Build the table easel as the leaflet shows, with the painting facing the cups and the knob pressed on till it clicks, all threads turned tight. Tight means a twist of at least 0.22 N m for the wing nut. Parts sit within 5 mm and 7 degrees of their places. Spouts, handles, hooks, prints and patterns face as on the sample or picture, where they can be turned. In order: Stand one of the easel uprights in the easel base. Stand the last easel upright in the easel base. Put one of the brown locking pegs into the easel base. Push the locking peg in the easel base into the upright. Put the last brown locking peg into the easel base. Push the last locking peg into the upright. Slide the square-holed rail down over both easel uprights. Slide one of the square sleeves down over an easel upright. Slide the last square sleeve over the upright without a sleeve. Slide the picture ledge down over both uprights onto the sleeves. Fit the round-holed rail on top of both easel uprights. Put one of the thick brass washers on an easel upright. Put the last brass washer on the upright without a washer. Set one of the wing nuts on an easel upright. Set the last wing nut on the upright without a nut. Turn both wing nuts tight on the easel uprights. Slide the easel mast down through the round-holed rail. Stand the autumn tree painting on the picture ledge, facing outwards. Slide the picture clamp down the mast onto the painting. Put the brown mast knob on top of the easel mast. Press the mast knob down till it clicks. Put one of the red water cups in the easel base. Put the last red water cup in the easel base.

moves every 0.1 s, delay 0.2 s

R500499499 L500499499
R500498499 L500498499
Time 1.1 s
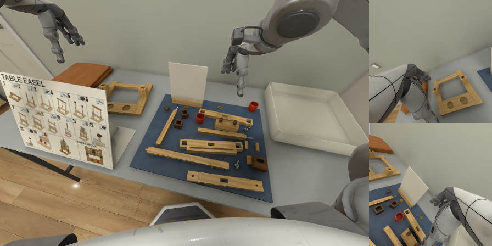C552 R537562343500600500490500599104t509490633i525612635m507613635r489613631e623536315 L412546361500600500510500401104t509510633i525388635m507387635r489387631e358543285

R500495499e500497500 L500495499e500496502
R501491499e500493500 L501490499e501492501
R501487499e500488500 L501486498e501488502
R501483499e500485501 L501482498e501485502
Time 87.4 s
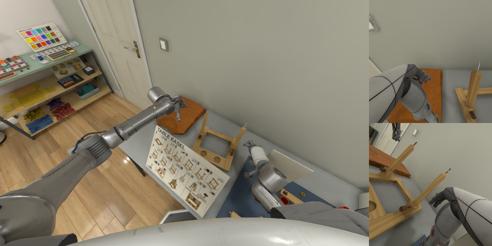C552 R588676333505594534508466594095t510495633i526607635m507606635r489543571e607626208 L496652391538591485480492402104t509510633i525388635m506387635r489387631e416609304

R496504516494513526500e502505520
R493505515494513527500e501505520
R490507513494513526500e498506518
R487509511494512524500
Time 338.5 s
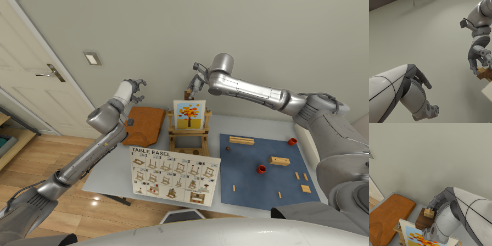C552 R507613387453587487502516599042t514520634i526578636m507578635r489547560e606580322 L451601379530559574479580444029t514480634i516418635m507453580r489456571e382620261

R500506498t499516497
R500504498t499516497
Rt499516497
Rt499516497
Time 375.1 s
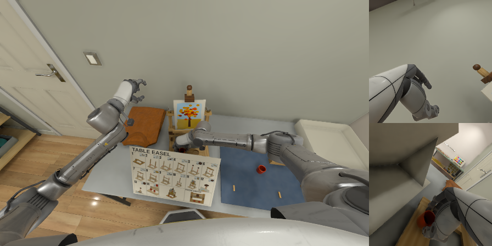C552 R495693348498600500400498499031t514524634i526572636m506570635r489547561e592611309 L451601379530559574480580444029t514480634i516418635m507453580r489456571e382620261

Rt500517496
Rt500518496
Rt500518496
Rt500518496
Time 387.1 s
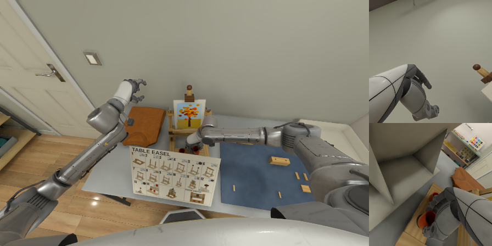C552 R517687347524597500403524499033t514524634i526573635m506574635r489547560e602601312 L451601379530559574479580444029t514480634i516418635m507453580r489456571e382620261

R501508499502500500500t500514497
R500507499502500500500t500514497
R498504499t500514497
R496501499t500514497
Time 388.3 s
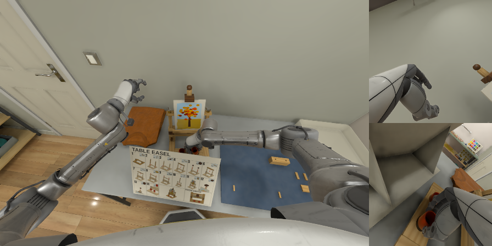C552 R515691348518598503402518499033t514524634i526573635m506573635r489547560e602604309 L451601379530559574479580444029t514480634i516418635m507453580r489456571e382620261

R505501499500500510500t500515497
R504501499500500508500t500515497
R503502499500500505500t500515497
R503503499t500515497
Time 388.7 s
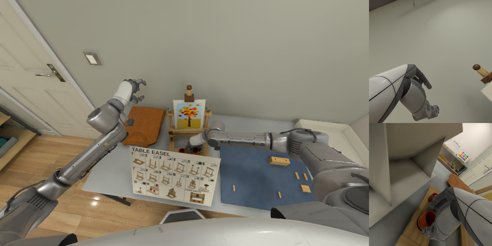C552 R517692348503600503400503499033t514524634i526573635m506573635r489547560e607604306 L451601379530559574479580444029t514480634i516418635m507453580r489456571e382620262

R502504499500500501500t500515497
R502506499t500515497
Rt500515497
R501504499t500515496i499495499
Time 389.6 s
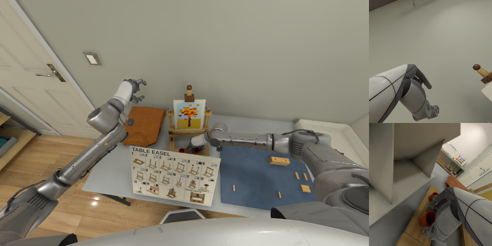C552 R518694348500600503400500499033t514523634i526572635m506573634r489547560e608604306 L451601380530559574479580444029t514480634i516418635m507453580r489456571e382620262

R501499499t500516497
R501498499t500516496
R501498499t500515497i498494499
R501498499t499515497
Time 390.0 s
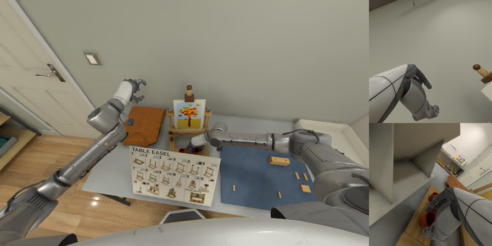C552 R518693348500600503400500499033t514524634i526573635m506574635r489547560e608604305 L451601379530560574479580444029t514480634i516418635m507453580r489456571e382620262

R501500499t499514497
Rt499514497
R500502499t499514497
R500502499t499514497
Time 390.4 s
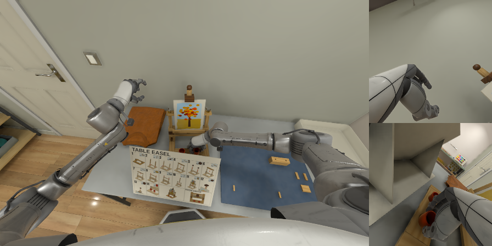C552 R518693348500600503400501499033t514525634i526573635m506574635r489547560e608603305 L451601379530559574479580444029t514480634i516418635m507453580r489456571e382620262

R500502499t499514497
R500502499t499514497
Rt499514497
R500501499t499514497
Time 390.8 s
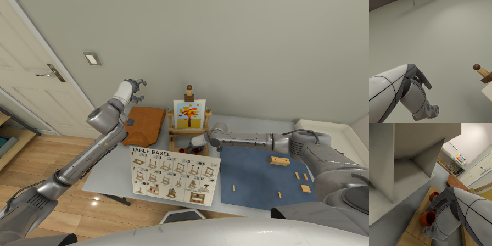C552 R518694348501600503400501499033t514525634i526573635m506574635r489547560e607604305 L451601379530559574479580444029t514480634i516418635m507453580r489456571e382620262

Rt499514497
R500501500t499514497
R500501500t499514497
Rt498514497
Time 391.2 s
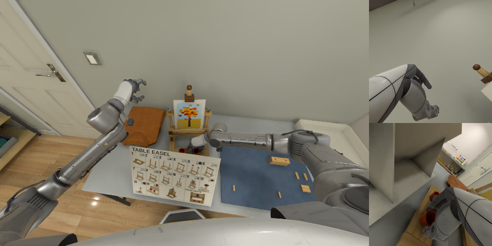C552 R518695348501600503400501499033t514525634i526573635m506574635r489547560e607604305 L451601379530559574479580444029t514480634i516418635m507453580r489456571e382620262

Rt499511498i499494499m500494498
Rt499504499i500498499m500498499
Rt500499500i500501500m500501500
hold
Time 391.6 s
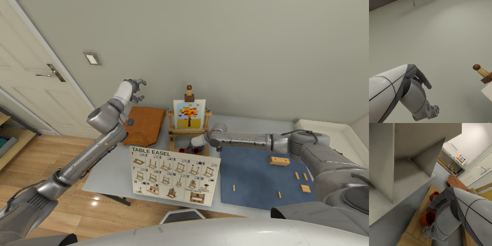C552 R518695348501600503400501499033t514525634i526574635m506574635r489547560e607604306 L451601379530559574479580444029t514480634i516418635m507453580r489456571e382620262

R500499499t500499500m500501500
R500492499t500499500i500501500m500501500
R501483499t500498500i500503500m500503500
R504468498t499494500i500508500m500507500r500499503
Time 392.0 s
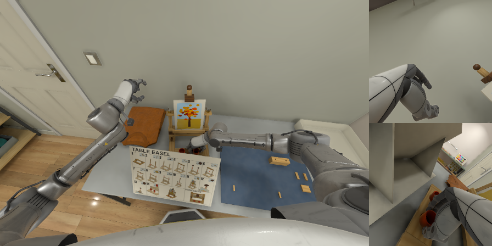C552 R518695348501600503400501499036t514523634i526575636m506575635r489547560e607604305 L451601379530559574479580444029t514480634i516418635m507453580r489456571e382620262

R507455498t499491500i500511500m500510500r500499505
R513453498t498490500i500511500m500511500r500499506
R519459499t499494500r500499506
R531472500t500498500r500499505
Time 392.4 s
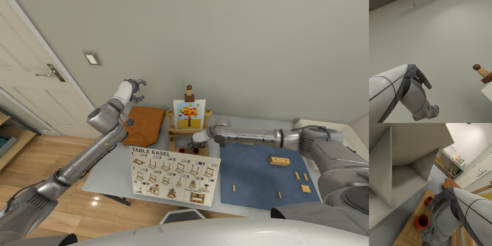C552 R521678348501600504400501499056t513514634i526586636m506586635r489546565e615596306 L451601379530559574479580444029t514480634i516418635m507453580r489456571e382620261

R543484500r500498504
R551490500
R552490500
R541491500
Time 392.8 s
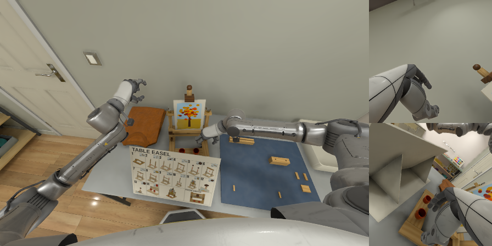C552 R537669348500600503400500499061t512512634i526589636m506589635r489544571e627584301 L451601379530559574479580444029t514480634i516418635m507453580r489456571e382620261

R526494499
R512497499
hold
hold
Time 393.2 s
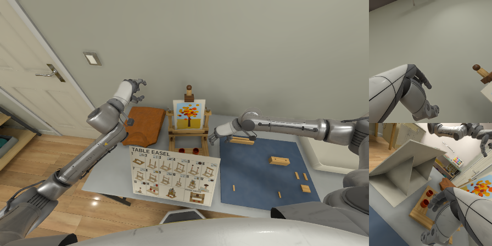C552 R550667348500600503400500499061t512512634i526589636m506589635r489543571e632578297 L451601379530559574479580444029t514480634i516418635m507453580r489456571e381620262

hold
R500499499
hold
hold
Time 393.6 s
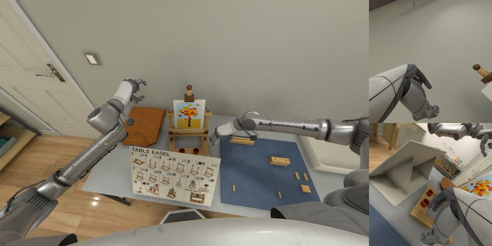C552 R550667348500600503400501499061t512512634i526589636m506589635r489543571e633577297 L451601379530560574479580444029t514480634i516418635m507453580r489456571e381620262

hold
hold
hold
hold
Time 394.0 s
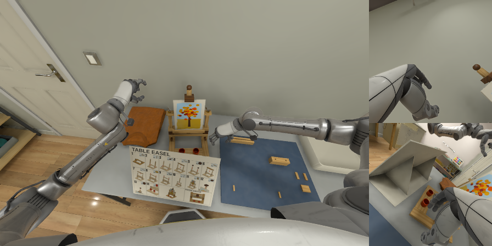C552 R550667348501600503400501499061t512512634i526589636m506589635r489543571e633577297 L451601379530560574479580444029t514480634i516418635m507453580r489456571e381620262

hold
hold
hold
hold
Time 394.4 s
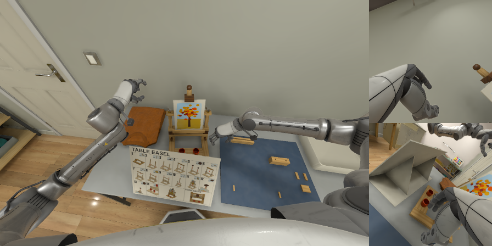C552 R550667348501600503400501499061t512512634i526589636m506589635r489543571e633577297 L451601379530560574479580444029t514480634i516418635m507453580r489456571e381620262

done
